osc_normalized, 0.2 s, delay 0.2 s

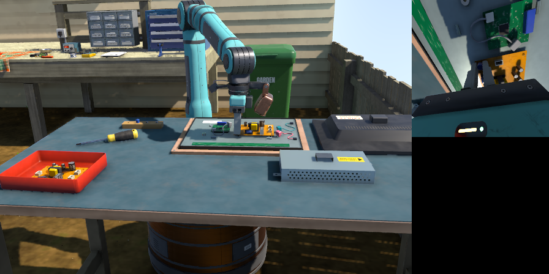R 493 182 889, 0 -4 -100, -100 2 0, 12. Base. Camera 1706 240 1296, -93 -12 -33, -12 99 -4

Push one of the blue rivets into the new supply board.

[0.000, 0.000, 0.000, -0.002, 0.003, 0.000, 0.51, 0.000, 0.000, 0.000]
